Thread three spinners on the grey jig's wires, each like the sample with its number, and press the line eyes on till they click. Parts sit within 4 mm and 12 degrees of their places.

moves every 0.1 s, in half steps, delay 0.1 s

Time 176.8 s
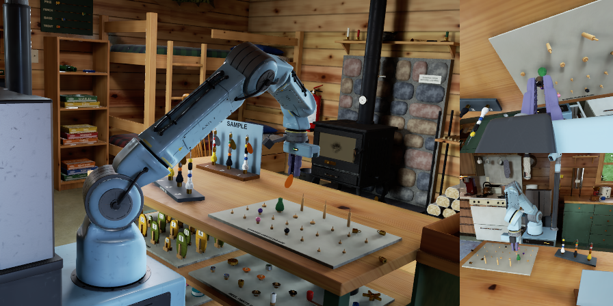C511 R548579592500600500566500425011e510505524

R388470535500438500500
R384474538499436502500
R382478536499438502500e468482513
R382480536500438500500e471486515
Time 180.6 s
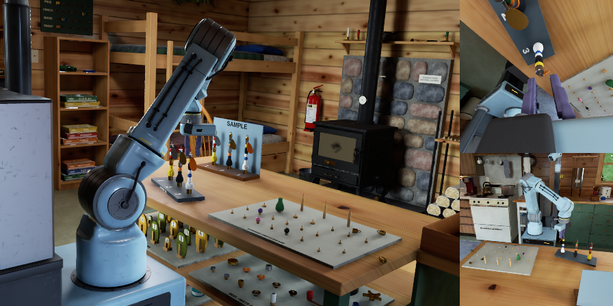C511 R474574608500600500597500524021e488494535

R584496428500482500500e528488426
R601504427499472502500e534494427
R610512428499464502500e541502431
R613516430500460500500e545510434
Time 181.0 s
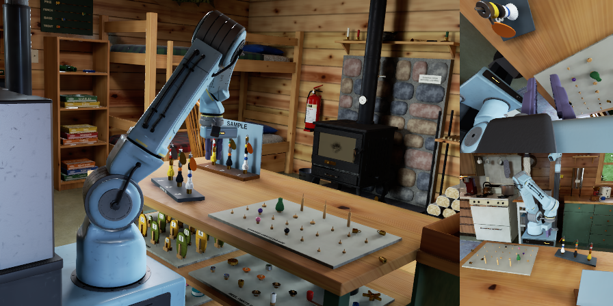C511 R493574593500600500592500539021e493491520

R615518435500460500500e546518439
R616520436500460500500e548524443
R614522440500460500500e548528447
R616524441500460500500e548532450
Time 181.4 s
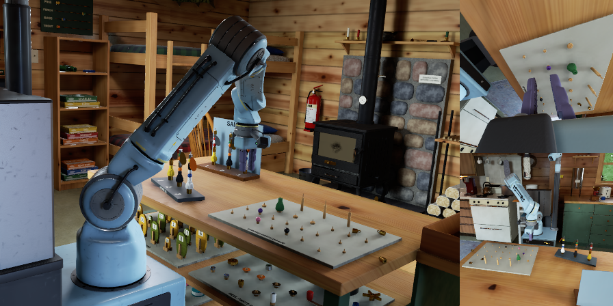C511 R518578579500600500576500565021e503494507

R613526441500462500500e545536455
R615526443500462500500e546540458
R617528442500460500500e546544461
R617530442500460500500e546548465
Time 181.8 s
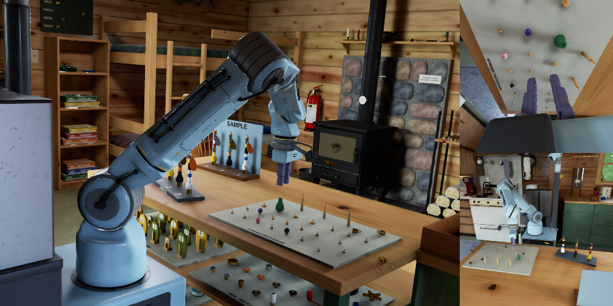C511 R543583566500600500554500584021e514502496

R614532444500460500500e544552471
R615534445500462500500e543554477
R609536448501472498500e538552484
R603536449501480498500e537554490
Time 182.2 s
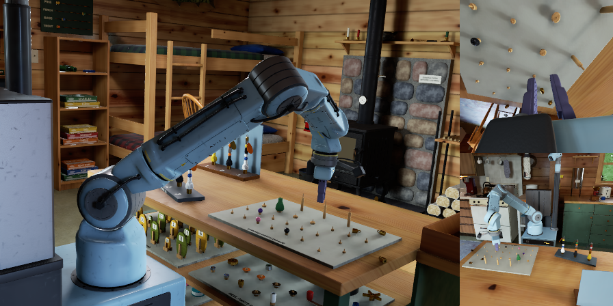C511 R568590553499600500529500596021e524513490

R585534459e532550494
R567532469e526542500
R543526480e518530502
R524518489e511518502
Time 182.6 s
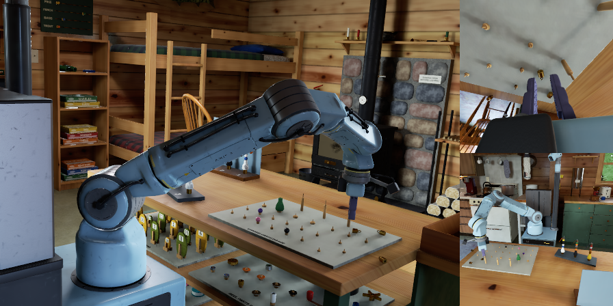C511 R585597545500600500523500597021e530524489

R509508496e504508500
hold
hold
hold
R504506500
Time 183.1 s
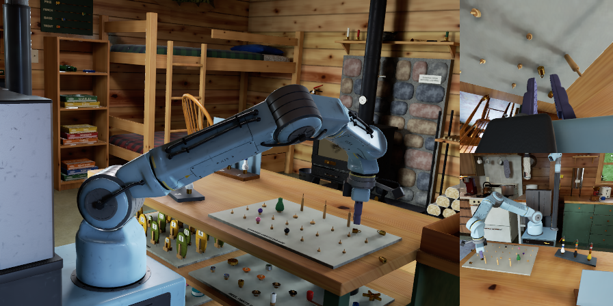C511 R587599544500600500523500597021e532527489

R506514502500498500500
R504526500
R502530501
R502526501
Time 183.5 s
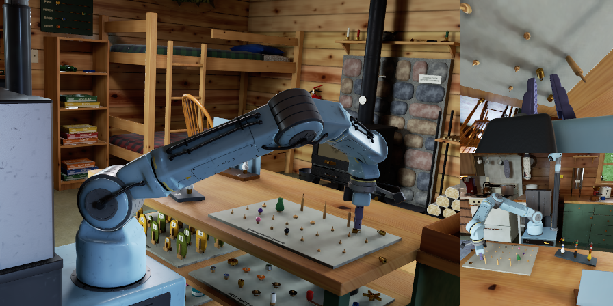C511 R588603544500600500522500597021e533528489

R501516503
hold
hold
R500498500500500500479
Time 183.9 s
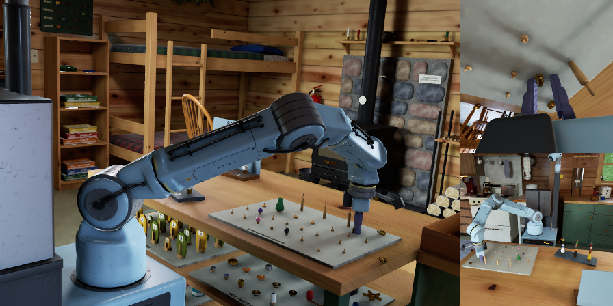C511 R588606545500600500522500597021e534530489

hold
R500500500
hold
hold
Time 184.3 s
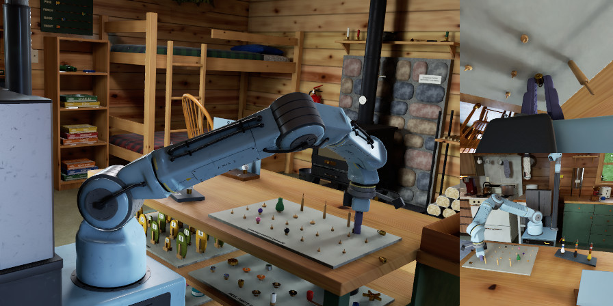C511 R588606545500600500522500597011e534530489

hold
hold
hold
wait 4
R500484500
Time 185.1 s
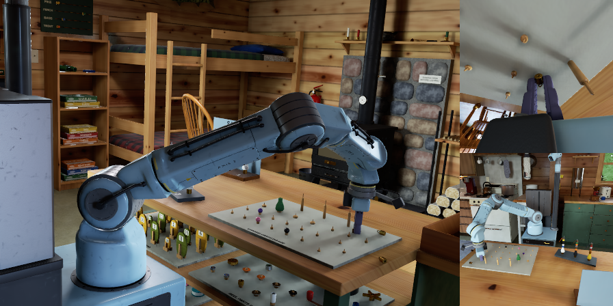C511 R588606545500600501522500597010e534530489

R496464502
R477436518
R456420536e472450511
R433420553e469446516
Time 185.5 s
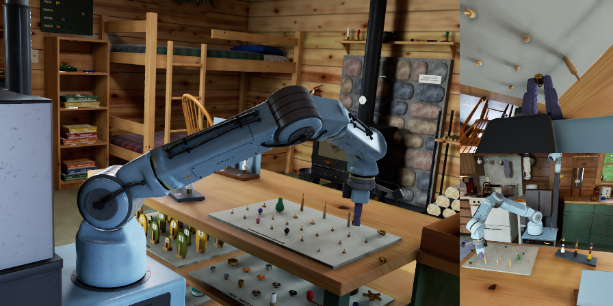C511 R586598546500600501522499597010e531526490

R420434563e466446524
R413448570e467452529
R409456573e468458532
R406464573e470464536
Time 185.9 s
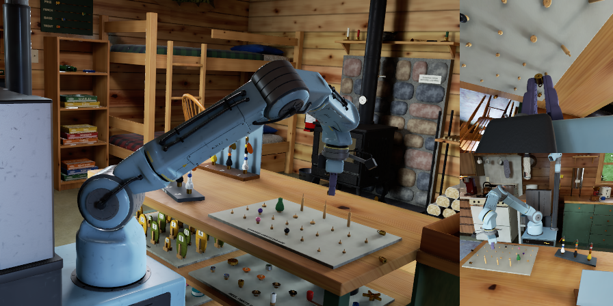C511 R570583559500600500522500598010e524514495

R405468575e471468538
R404472576e473472542
R402474575498500499500e473476547
R404478576498498496500e470478552
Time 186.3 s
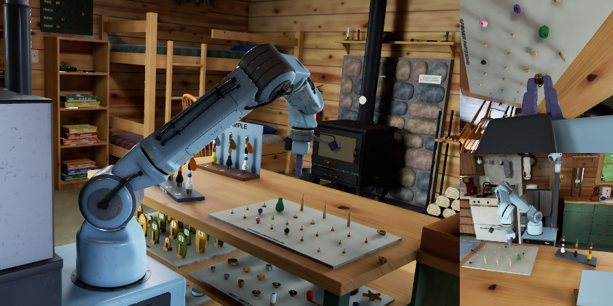C511 R549576575500600500522500598010e518507503

R407480576498496489500e464478557
R407482576496488473500e448468567
R410482575495480456500e431462575
R413482577494476446500e419462579
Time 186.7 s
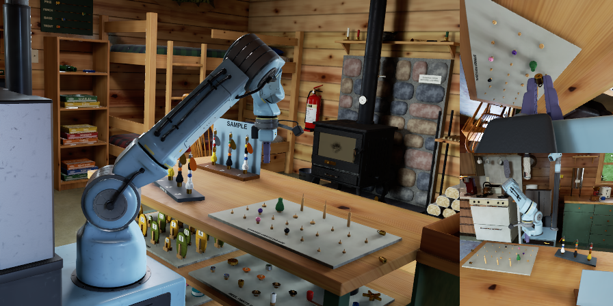C511 R529572592510599498518500598010e509501516

R420484574495474445500e417472578
R418484576499474442500e417480578
R418484573502476444500e427492574
R418486573504476446500e431502575
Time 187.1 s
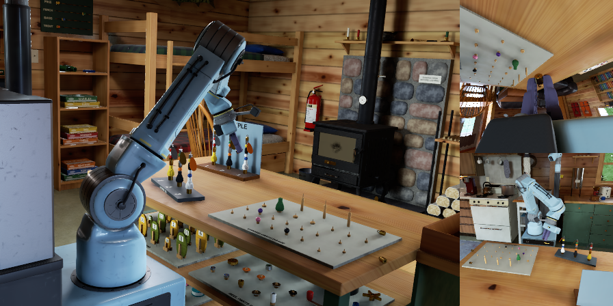C511 R510568609550587500500500600010e492495533

R418488576507474445500e427508577
R416488577509474444500e421512576
R413488577511474445500e414520576
R408488581514474445500e409528577
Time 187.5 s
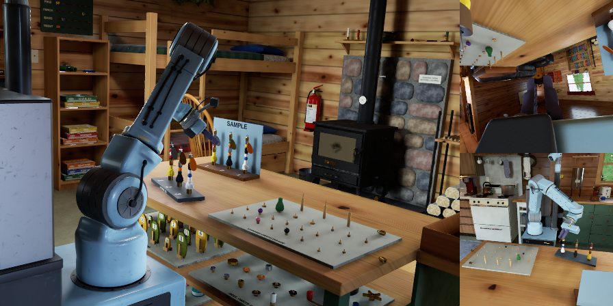C511 R493565625579560515481500598010e476496550

R405488582518474442500e403536574
R404490581519474448500e404542569
R405496579518478457500e408548563
R416500570512484470500e422548552
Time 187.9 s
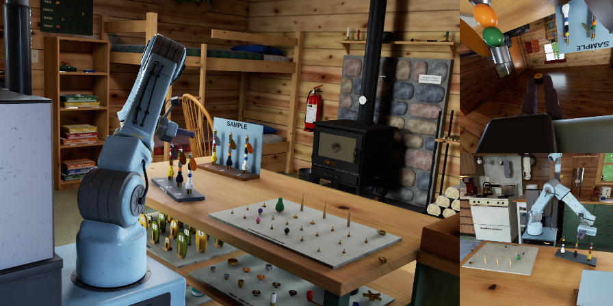C511 R472563643591522536463500593010e455504565

R432506554505492484500
R449506539
R468506525
R483504513
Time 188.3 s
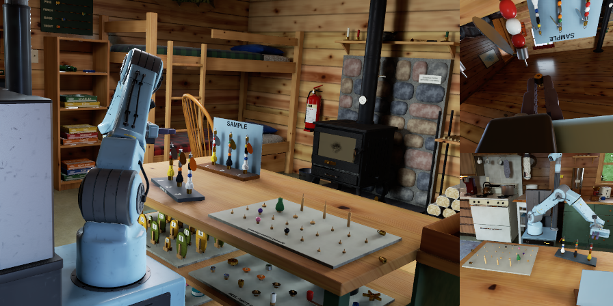C511 R457564655590506543457500590010e442513574

hold
R499500502
hold
hold
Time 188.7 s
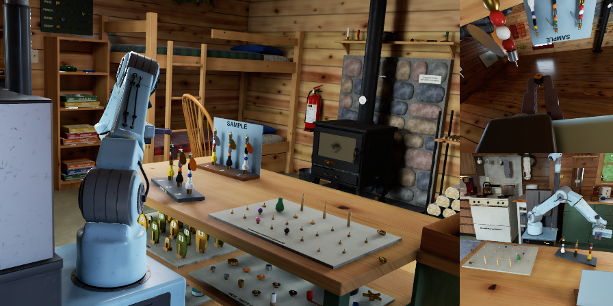C511 R455564657590506544456500590010e440514576

R505504492
R510508485
R509508482501500498500
R508510484
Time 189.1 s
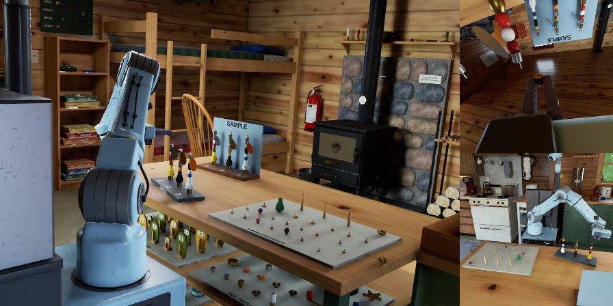C511 R456565655590506544456500590010e441514575

R508510484
R510510485
R505510492
R502510497
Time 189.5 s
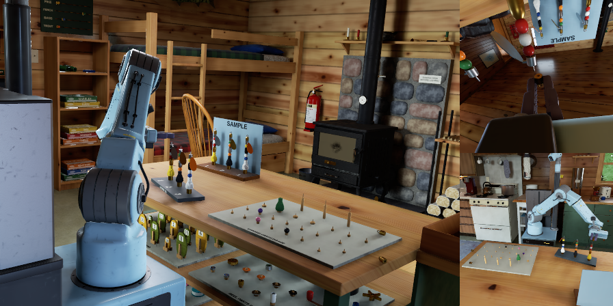C511 R458567652590506544456500590010e441512574

R500510500
R500512500
R500514500
R500514500
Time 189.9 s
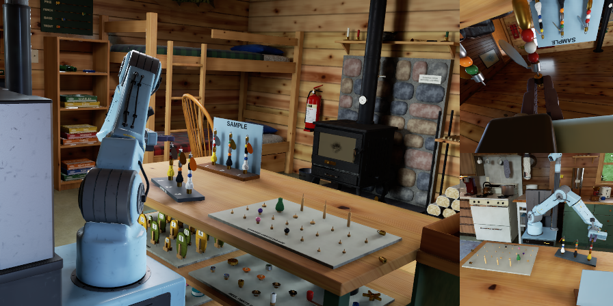C511 R458569651590506544456500590010e441513575

hold
hold
R500504500499500502510
R500504500499500502506
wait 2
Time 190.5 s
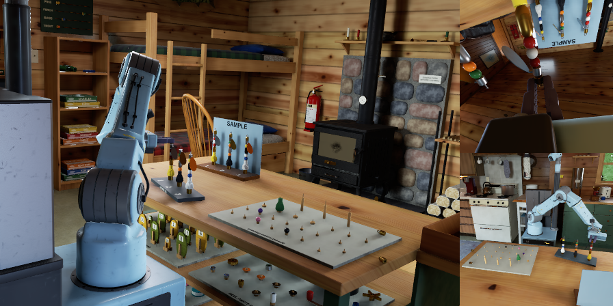C511 R458571651590506544456500590010e441514576

hold
hold
hold
hold
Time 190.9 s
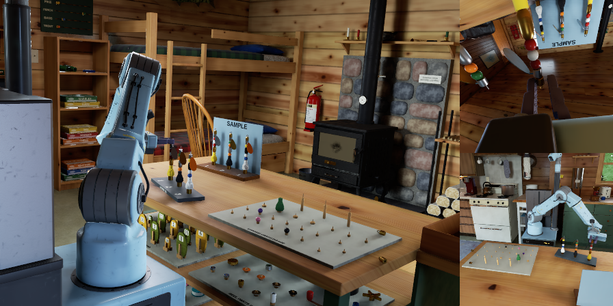C511 R458571651590506544456500590017e441514576

R502496501
R500486500502500497500
R501476498503500495500
R500472500504500493500e480486490
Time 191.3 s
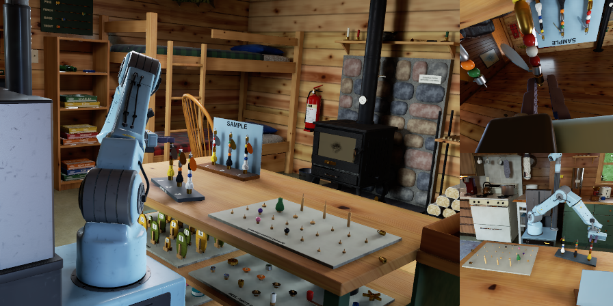C511 R458569651590504544456500590017e441514575

R501474506504500493483e478490491
R500484512
R503496514
R502506511
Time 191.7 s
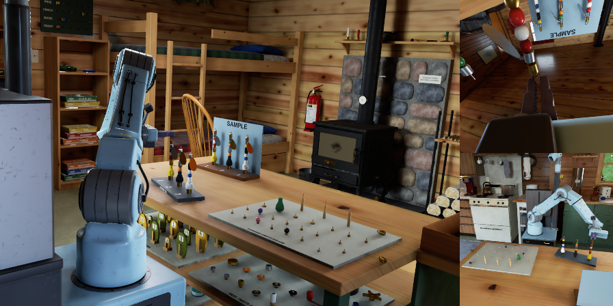C511 R458565653590500544456500590000e438512574

R501512506
R500516500
R501518498
R500524500498500499500
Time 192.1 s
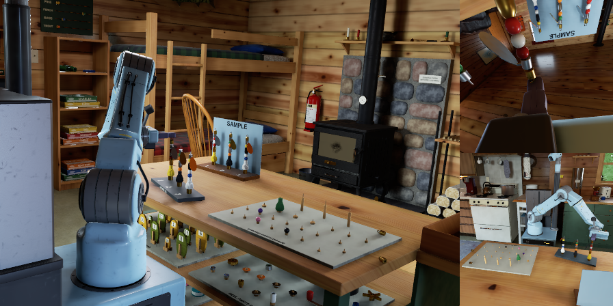C511 R458566654590500544456499590000e437514575

R500530500
R500530500
hold
hold
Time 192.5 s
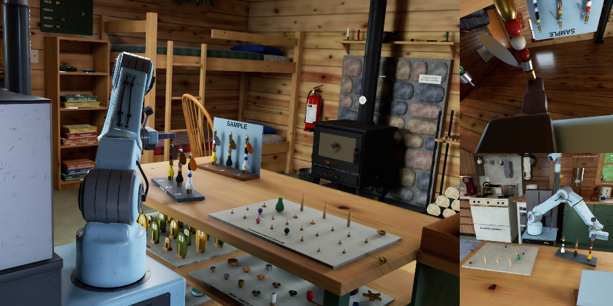C511 R458566654590497544456499590000e437514576

R500512500
R504494498494500506515
R520470487495504504500
R540452471497512505500
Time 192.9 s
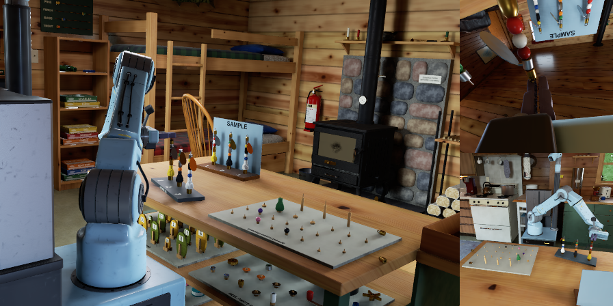C511 R459565653590500543457500590011e437513575

R570460450498528511500e537462471
R591480432496546517500e543474480
R589494431496560521500e535492494
R572502439498564522500e525508506
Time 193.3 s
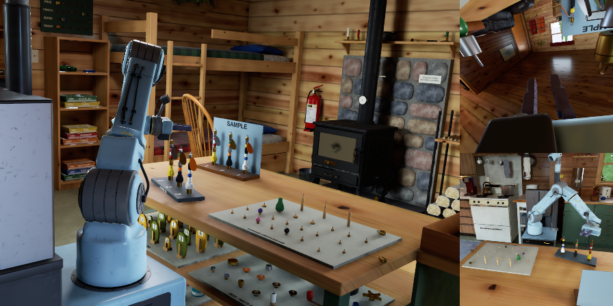C511 R475558641598509519481499598021e444506569

R565508442499566523500
R564510444502566523500
R559510445507566523500
R557514448508564521500
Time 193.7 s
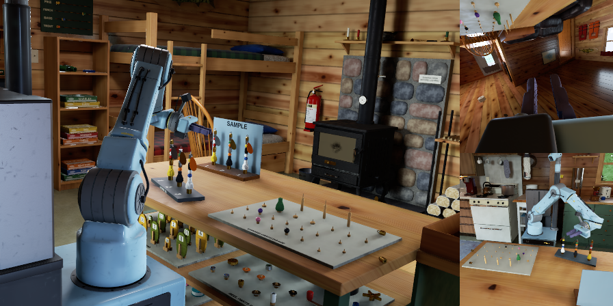C511 R489560629592526472529500596021e449509571

R557512448510564521500
R554514449514564519500e550524511
R554514449515566517500e560524507
R554516452516566515500e559524504
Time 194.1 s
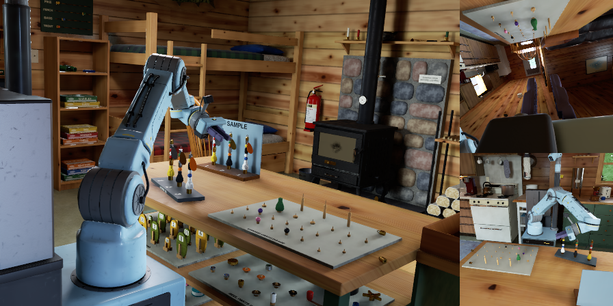C511 R501563617564543436571500571021e458513573

R553516453519564512500e549520501
R552516455521564508500e546518498
R554516456522566507500e552516493
R553516458523566505500
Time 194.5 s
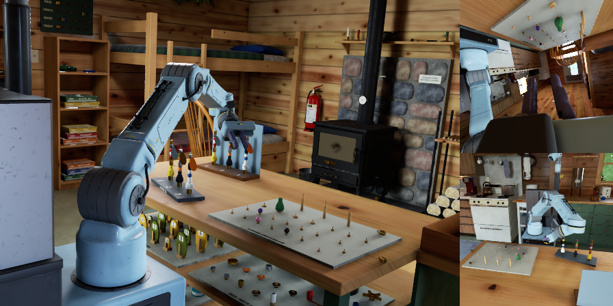C511 R513566607524557422596499529021e469518574

R552516459524564503500
R552518462524564499500
R554518463522564495500
R556518464520564494500
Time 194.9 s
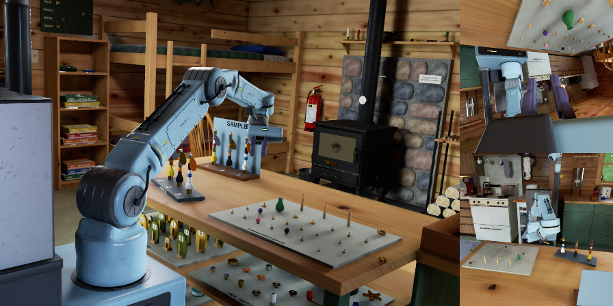C511 R524570599486571431598500480021e485520568

R557518463521564492500
R556518464522564488500
R557518465519564486500
R559518466515566484500
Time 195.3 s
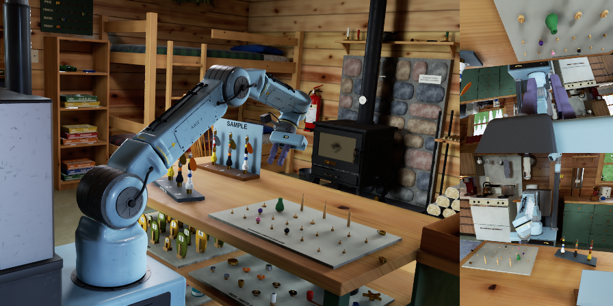C511 R536574591464582456577500436021e499518556

R562518466515564481500
R562518466513564480500
R563520464509566478500
R563520464507566478500e517482454
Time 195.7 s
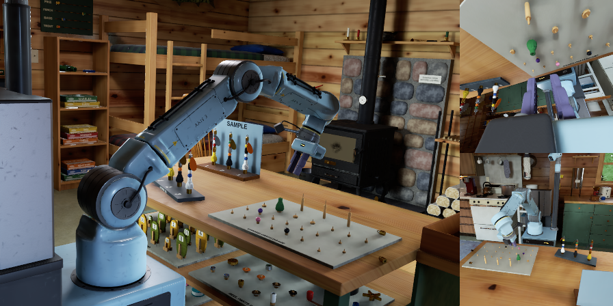C511 R550578583461591483539500408021e505514546

R566520464505566477500
R569520463502566475500
R563520464499564476500
R565520461496564476500
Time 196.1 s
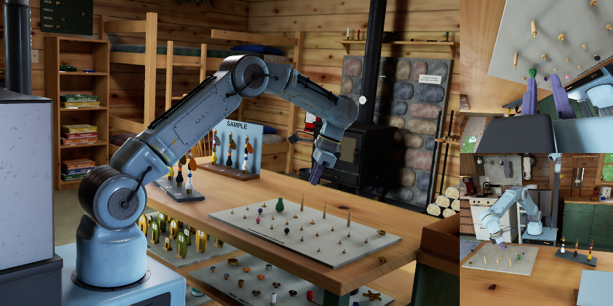C511 R564582575474597502489500401021e508511538

R567520457492564479500
R571522455490564479500
R583528448488562481500
R591532439487556483500
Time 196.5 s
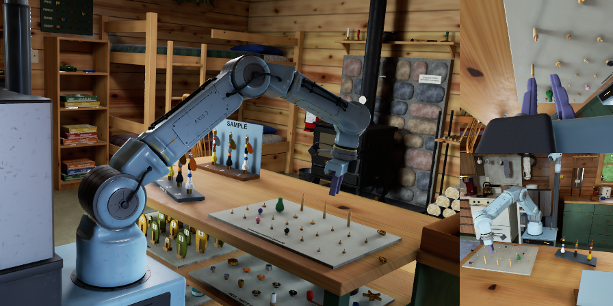C511 R579587565492600505444500417021e509511537

R595536437491538487500
R591536439494520494500
R576536447
R558530461
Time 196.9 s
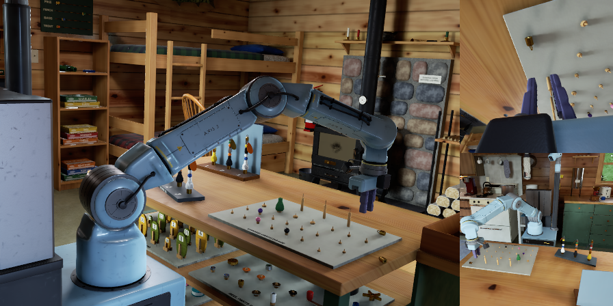C511 R599595552499600500426499433021e520524535

R536522478501500498500
R521518485
R509508494
hold
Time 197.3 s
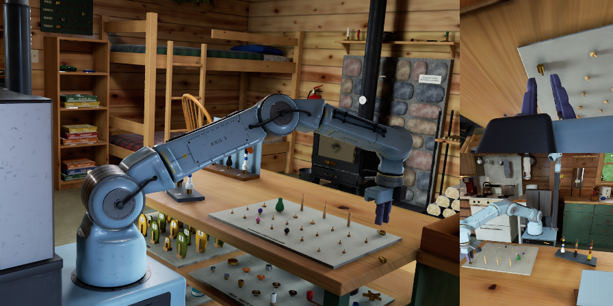C511 R606599547500600500425500433021e527533531

hold
hold
hold
R497506501500498500500
R494514501500494500500
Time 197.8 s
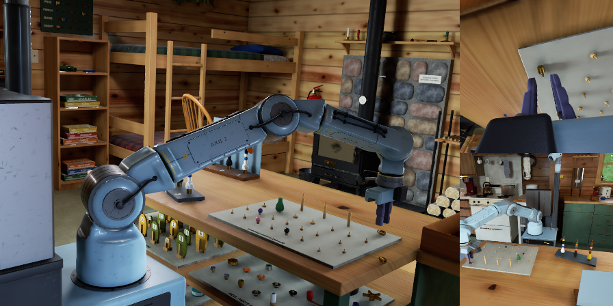C511 R606599547500600500426500433021e528533531

R496526500
R498530499
R498526499
R500514500
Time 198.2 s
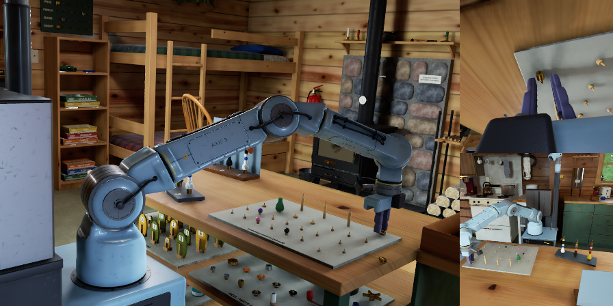C511 R606605547500600500427500431021e528534532

R500506500
hold
hold
R500500500500500500479
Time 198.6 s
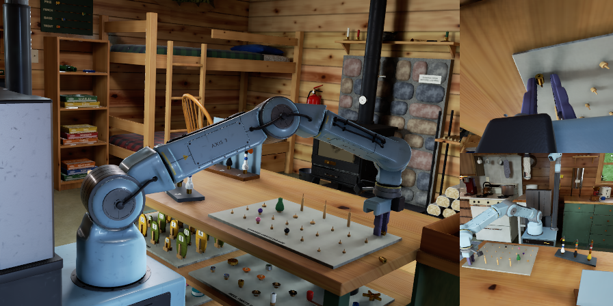C511 R605606547500600500427500431021e528535532

R498500499
hold
hold
hold
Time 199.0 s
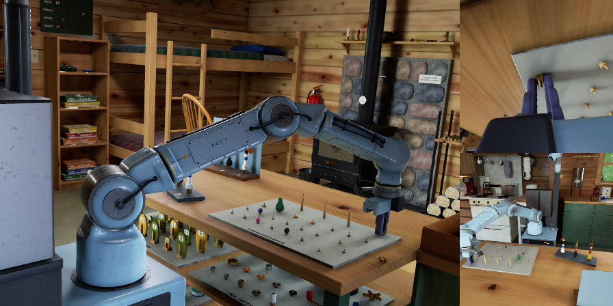C511 R605606547500600500427500431011e528534532

hold
hold
hold
R499480502
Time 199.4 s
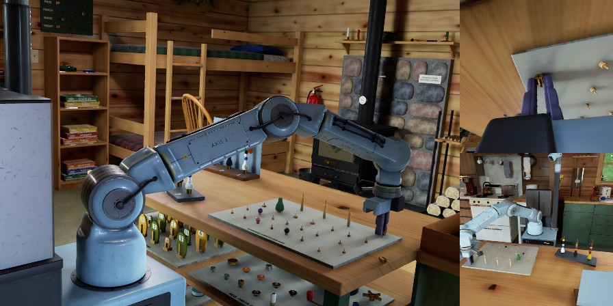C511 R605606547500600500427500431011e528534532

R491460506
R462440526506500506500
R431432546515500514500
R406436561526500526500
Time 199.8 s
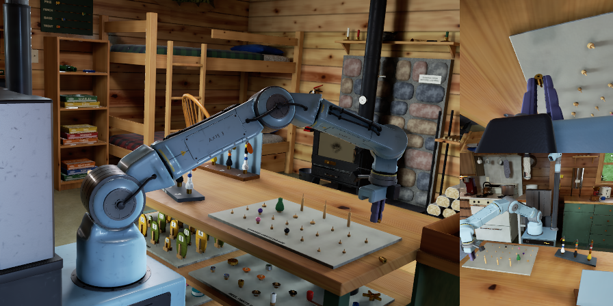C511 R600596551497600503427500431011e525529532

R396448571535500534500
R390454577539500539500
R386456579541500540500
R383462580543498541500
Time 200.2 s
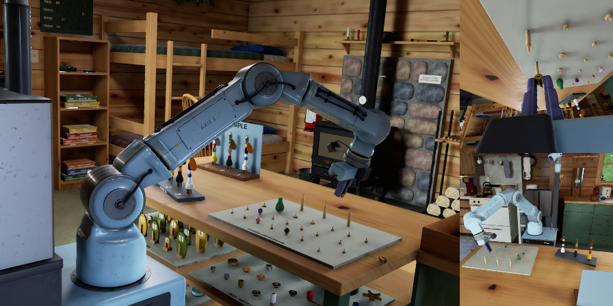C511 R577585566473592528427500432011e517515530

R385464576541492540500
R381464579540482545500
R382466574538470545500
R383470573535464546500
